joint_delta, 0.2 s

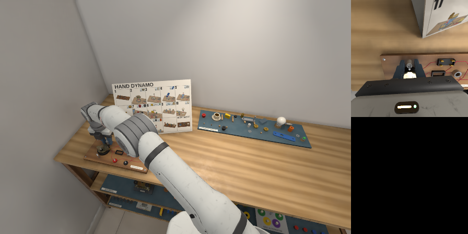R joints -61 67 49 0 63 57, 414 641 33, 0 0 -100, 7 -100 0, 26. Torso joints 556. Base. Camera 3 169 730, 69 16 -71, 23 -97 0

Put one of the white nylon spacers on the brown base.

R500500499500500500503
